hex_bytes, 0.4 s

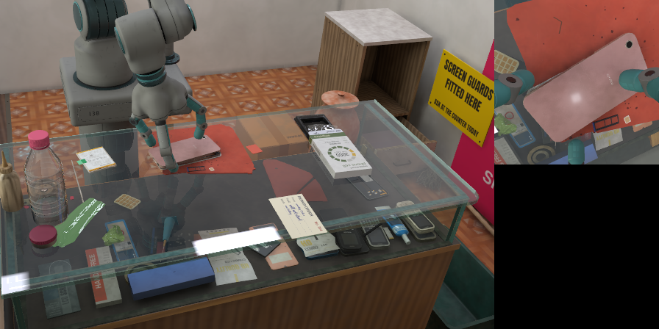R -113 701 1075, 22 96 14, 88 -14 -45, 107, tips 0 -62 179, 54 31 179, -57 32 178. Camera 734, 4 57 82, 100 -7 0

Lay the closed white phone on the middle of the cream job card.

84F8927608496E4A406FA8008008008008008008137FA7FF
